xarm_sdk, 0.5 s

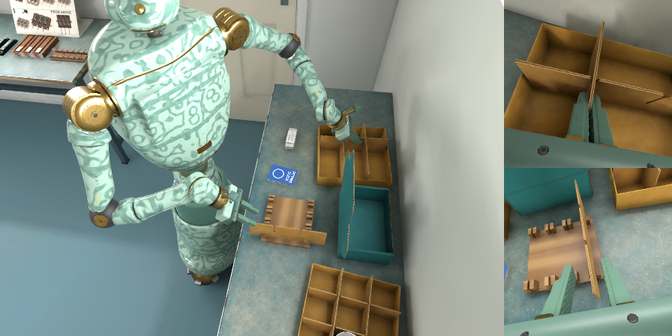R 409 -31 139, 59 44 -67, 59 -81 -1, 33. L 424 510 73, 52 43 -74, 64 -77 1, 2. Base. Camera 832 -346 1123, -47 36 -81, 68 73 -6
right.set_servo_cartesian([408.6, -30.8, 138.7, -179.2, -47.6, 35.6])
right.set_gripper_position(258)
left.set_servo_cartesian([423.8, 510.0, 72.5, 179.5, -42.3, 40.4])
left.set_gripper_position(17)
base.move(0.0, 0.0, 0.0)

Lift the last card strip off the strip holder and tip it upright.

right.set_servo_cartesian([419.5, -21.1, 96.5, -180.1, -47.9, 36.0])
left.set_servo_cartesian([423.1, 510.5, 78.0, 179.7, -42.3, 40.3])
left.set_gripper_position(141)
